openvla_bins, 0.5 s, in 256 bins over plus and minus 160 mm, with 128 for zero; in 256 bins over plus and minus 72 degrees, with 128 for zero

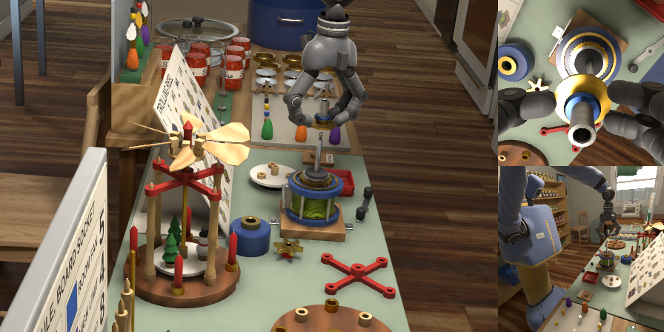R 139 -83 1598, -8 91 41, 87 -13 47, 42, tips 0 -33 159, 15 31 160, -15 32 160. Base. Camera 807, 7 -91 -41

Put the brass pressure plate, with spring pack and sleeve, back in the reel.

129 136 141 129 128 128 47 128 128 128 128 128 128 128 128 128 128 128 128
